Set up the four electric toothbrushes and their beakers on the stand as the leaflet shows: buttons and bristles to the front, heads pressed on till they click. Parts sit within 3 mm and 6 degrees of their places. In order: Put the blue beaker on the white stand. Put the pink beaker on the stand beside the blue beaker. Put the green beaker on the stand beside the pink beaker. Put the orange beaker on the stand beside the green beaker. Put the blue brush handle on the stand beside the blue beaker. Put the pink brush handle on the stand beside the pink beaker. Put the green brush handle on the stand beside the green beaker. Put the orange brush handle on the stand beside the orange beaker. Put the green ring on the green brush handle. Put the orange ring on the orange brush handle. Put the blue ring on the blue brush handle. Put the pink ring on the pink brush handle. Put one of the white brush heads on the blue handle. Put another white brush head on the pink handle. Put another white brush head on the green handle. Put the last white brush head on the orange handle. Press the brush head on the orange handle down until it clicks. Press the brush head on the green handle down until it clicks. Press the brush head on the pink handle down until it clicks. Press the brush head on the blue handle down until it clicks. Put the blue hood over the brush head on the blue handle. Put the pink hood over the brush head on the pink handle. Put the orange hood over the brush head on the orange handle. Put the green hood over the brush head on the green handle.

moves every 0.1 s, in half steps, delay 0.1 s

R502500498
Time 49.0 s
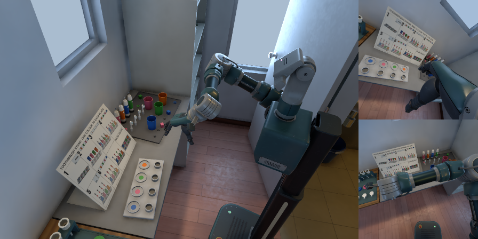C542 R500678417499600500412499547096t515488623i521606624m504606625r487607622l472604602e545632486

B500499503
B500495511
B499489523
B499484535
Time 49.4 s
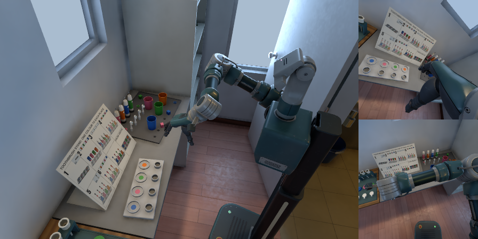C542 R500678416499600500411499545096t515488623i521606624m504606625r487607622l472604602e545632486

B499479546
B500475556
B500470565
B500467572
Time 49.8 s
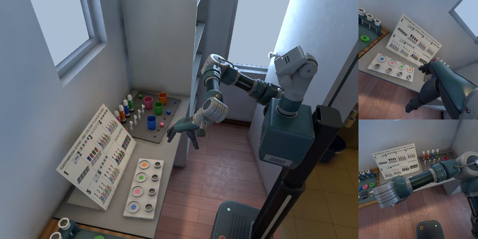C542 R505678408499600500405499532096t515488623i521606624m504606625r487607622l472604602e540632484

B500465577
B500464581
B500463583
B500462584
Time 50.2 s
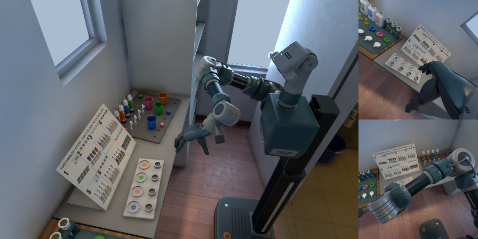C542 R515678398499600500401499511096t515488623i521606624m504606625r487607622l472604602e532632480

B501463582
B501464579
B500467574
B499470568
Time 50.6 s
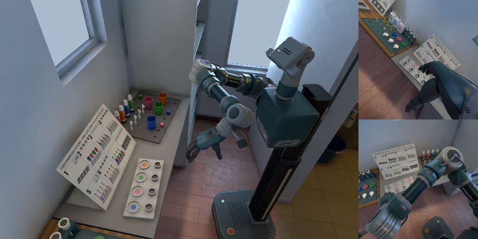C542 R528678389500600500401499485096t515488623i521606624m504606625r487607622l472604602e524632471

B499473560
B500477550
B500482540
B500487529
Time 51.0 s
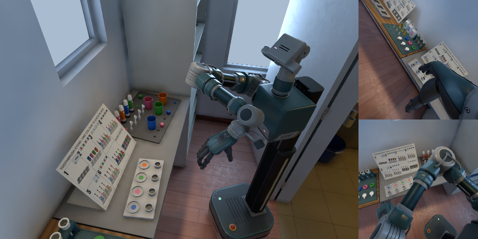C542 R537678385499600500404499472096t515488623i521606624m504606625r487607622l472604602e521632467

B499493517
hold
hold
hold
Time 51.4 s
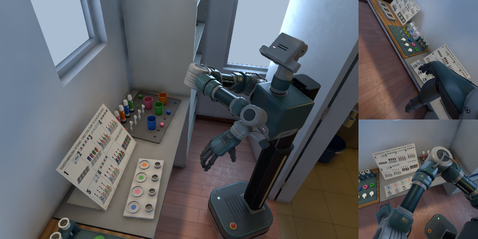C542 R539678384500600500405499468096t515488623i521606624m504606625r487607622l472604602e520632464

hold
hold
hold
hold
hold
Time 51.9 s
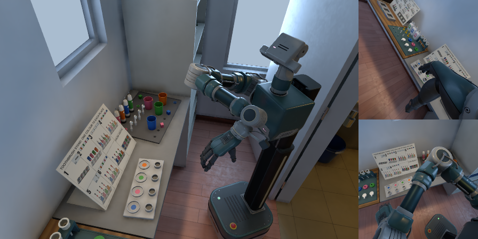C542 R539678384500600500405499468096t515488623i521606624m504606625r487607622l472604602e520632464

Ri501500500r500495501
Rm501500500r500472499l501485506
Ri502500500m502500500r501440477l505454502
Rr502443452l507438477
Rr505469448l506455454
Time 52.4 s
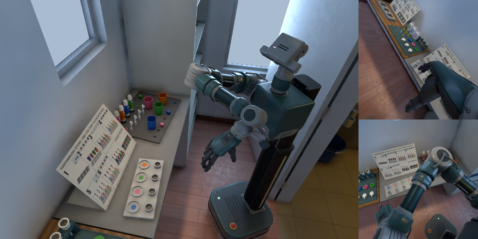C542 R539678384500600500405499468096t515488623i523605624m505606625r485556609l473569608e520632464

Rr502494470l504484459
Rr500499493l500499480
Rr500500498l501500497
Rr500500498l501500497
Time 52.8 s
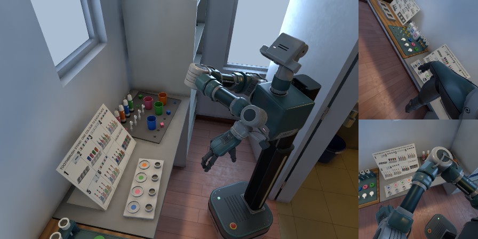C542 R539678384500600500405499468096t515488623i523606624m506606625r490540568l479538562e520632464

R504502499499500496500
R506508501497502490500l500500498
R508516503495504480500l500501500e486518516
R513520504492506471500e483522522
R517524504489508459500e478534529
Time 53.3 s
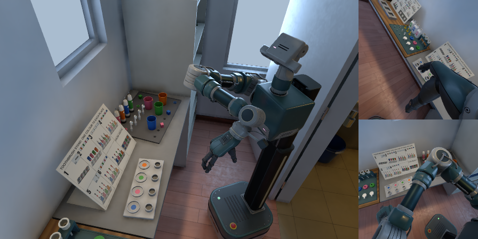C542 R540680384506600498405506469096t515488623i523606624m506606625r490540567l479539560e519634466

R521526505485510450500e473546538
R523526505484516442500e471554542
R527520506483520432500e470562550
R529514506480524424500e472570560
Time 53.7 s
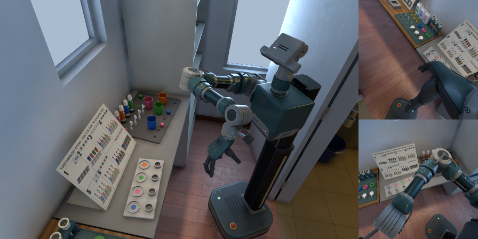C542 R545685385538591487410534474096t515488623i523606624m506606625r490540567l479540560e514643473

R525504507479530416500e475580568
R517492508480538408500e480584577
R501478508479546400500e487590586
R481468509480552394500e496594591
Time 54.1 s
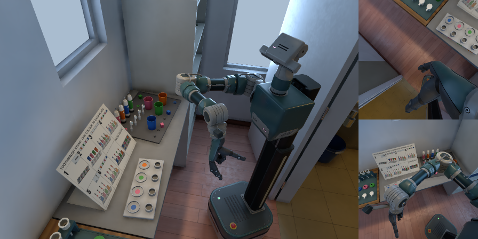C542 R551684385580546460445582484096t515488623i523606624m506606625r490540567l479540560e508662490

R453462512481558388500e507598598
R422464520484564381500e518598609
R387468533486570377500e531592613
R357482547489576372500e546590615
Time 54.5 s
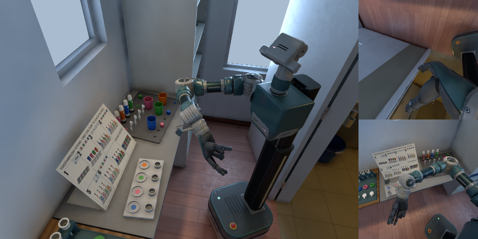C542 R542675386570485430504598483096t515488623i523606624m506606625r490540567l479540560e509676506

R329496565489580370500e555578614
R310510586487580371500e561562607
R300518605483580371500
R302518621477580372500
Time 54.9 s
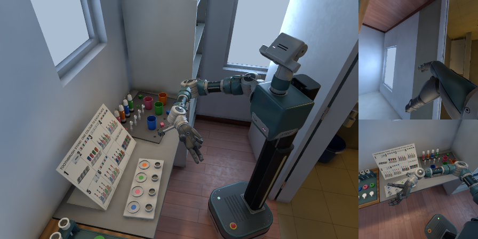C542 R505671398490449415565561455096t515488623i523606624m506606625r490540567l479540560e519691529

R314514634471576377500
R335508643462570382500
R358504646455566387500
R386506644449560392500e534516530
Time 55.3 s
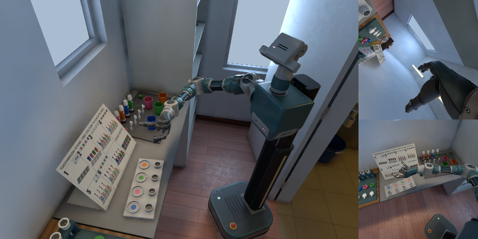C542 R460676430412487454548482414096t515488623i523606624m506606625r490540567l479540560e531697545

R414510639446554396500e529516522
R443520631446550400500e527516519
R467528619447546406500e524514517
R488534609450542412500e524510517
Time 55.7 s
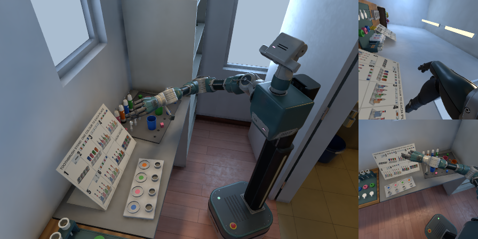C542 R443682459412544482485438423096t515488623i523606624m506606625r490540567l479540560e537699550

R505538596457538417500e522508515
R518538586466534426500e518506514
R525540579475530435500e516506512
R528542575486528441500e513504510
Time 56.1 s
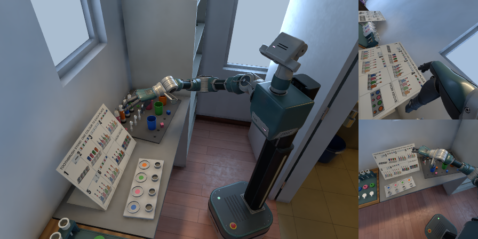C542 R444690477440578482438441449096t515488623i523606624m506606625r490540567l479540560e540700553

R530542571495524448500e511500509
R529540567504522455500e507500505
R529540563509518462500e504500503
R528536557512514466500e504500503
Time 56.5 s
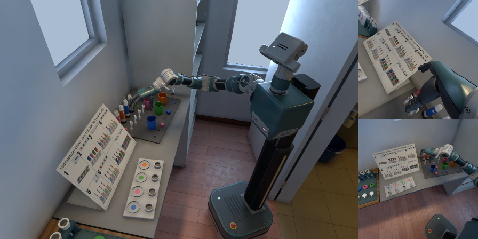C542 R450700492470594485412467465096t515488623i523606624m506606625r490540567l479540560e543701555

R527532551512512470500e502500502
R524526545513510474500e502500502
R521522538511508478500e502502502
R520516530508506483500e502500502
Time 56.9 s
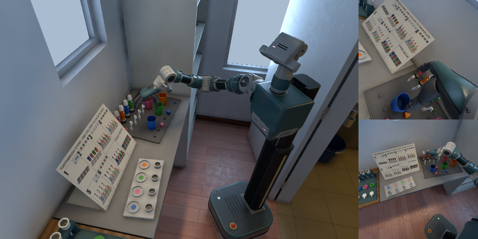C542 R456708504490599495405489472096t515488623i523606624m506606625r490540567l479540560e544701555

R517510522506504487500e502502502
R512506515505502493500
hold
R504500499502500498500
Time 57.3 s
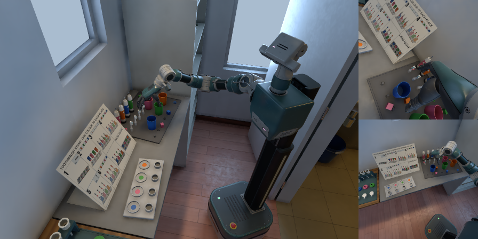C542 R459711509499600499403499475096t515488623i523606624m506606625r490540567l479540560e544701556

hold
hold
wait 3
R504496497
R506496497
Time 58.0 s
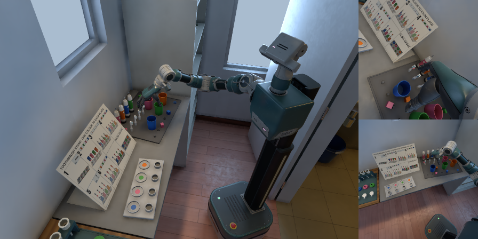C542 R459711509500600500403500475096t515488623i523606624m506606625r490540567l479540560e544701556

hold
hold
hold
R502514500t500505501i500492501m500495500
R502530498t500510501i500486501m500489500
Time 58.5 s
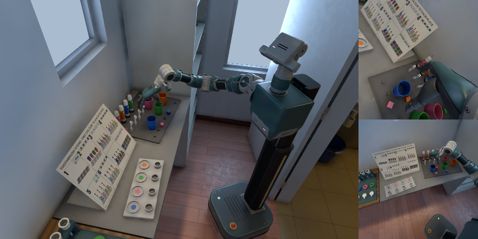C542 R460711509500600500403500475096t515488623i523606624m506606625r490540567l479540560e544701556

R504544497500502500500t500511501m500488500
R504548497t500506500i501496500m500495500
R502544498t500505500i501499500m500495500
R502538498t500506501i500496500r500500499l500500499
